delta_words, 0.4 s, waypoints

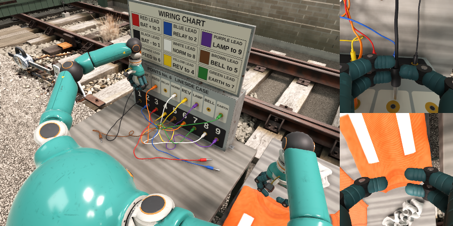R 335 671 426, 0 100 -1, -66 0 75, 21, tips 0 -20 129, 12 18 131, -12 19 130. L -161 659 1045, 0 100 0, -79 0 61, 5, tips 0 12 127, 12 -9 129, -12 -12 130. Base. Camera 1705, 1 62 79, 100 -1 0

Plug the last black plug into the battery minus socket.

R right 1 close 1t500500501i500501500m500501500 L right 9 up 2 away 9 cw 2 close 4t500479483i500519487m500520487 B500500500
